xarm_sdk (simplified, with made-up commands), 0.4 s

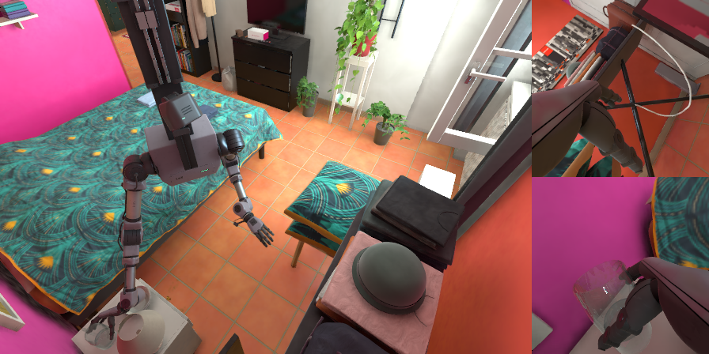R 393 -639 86, 65 -56 -52, -62 -78 7, 96, tips 15 -12 123, 26 104 125, 5 106 126, -16 104 122, -39 99 105. L 332 254 233, 58 39 -71, -78 5 -62, 96, tips 15 12 123, 26 -105 124, 5 -106 125, -16 -106 122, -40 -102 103. Base. Camera 1028 -32 1531, -63 27 -73, 41 91 -1
right.set_servo_cartesian([392.8, -639.5, 86.4, 171.8, -58.6, -31.4])
right.set_gripper_position(850)
right.move_thumb(14.8, -12.3, 122.7)
right.move_index(25.7, 103.8, 125.0)
right.move_middle(5.0, 105.7, 126.0)
right.move_ring(-15.9, 103.6, 121.7)
right.move_little(-39.0, 98.8, 104.9)
left.set_servo_cartesian([332.0, 253.9, 232.7, -139.0, 19.9, -77.4])
left.set_gripper_position(850)
left.move_thumb(15.0, 12.0, 123.1)
left.move_index(25.9, -105.4, 124.4)
left.move_middle(5.0, -106.2, 125.3)
left.move_ring(-16.1, -106.4, 121.7)
left.move_little(-39.7, -102.1, 103.2)
base.move(0.0, 0.0, 0.0)

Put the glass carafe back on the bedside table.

right.set_servo_cartesian([390.8, -638.5, 87.2, 171.9, -58.6, -31.4])
right.move_thumb(14.8, -12.6, 123.5)
right.move_index(25.8, 106.8, 124.0)
right.move_middle(5.0, 106.7, 125.0)
right.move_ring(-15.7, 106.6, 121.7)
right.move_little(-39.7, 102.5, 103.6)
left.set_servo_cartesian([332.1, 254.2, 232.9, -139.0, 19.9, -77.4])
base.move(0.0, 0.1, 0.0)
